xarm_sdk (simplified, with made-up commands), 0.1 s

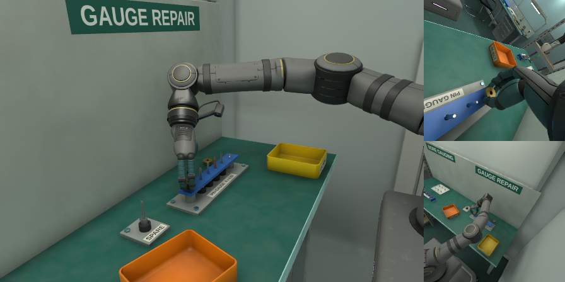R 525 108 854, 1 0 -100, -47 88 0, 19, tips 13 23 104, 20 56 105, 5 55 105. Base. Camera 199 552 1142, 48 -80 -35, -86 -51 -3
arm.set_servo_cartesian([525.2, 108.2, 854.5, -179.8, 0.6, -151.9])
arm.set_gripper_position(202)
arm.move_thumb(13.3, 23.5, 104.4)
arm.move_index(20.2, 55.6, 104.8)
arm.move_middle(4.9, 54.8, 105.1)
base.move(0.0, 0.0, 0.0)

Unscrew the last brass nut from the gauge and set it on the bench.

arm.set_servo_cartesian([524.4, 108.9, 855.0, -179.9, -0.1, -152.6])
arm.set_gripper_position(45)
arm.move_thumb(13.2, 26.5, 103.4)
arm.move_index(19.6, 54.4, 104.2)
arm.move_middle(4.9, 53.6, 104.5)
base.move(0.0, 0.1, 0.0)
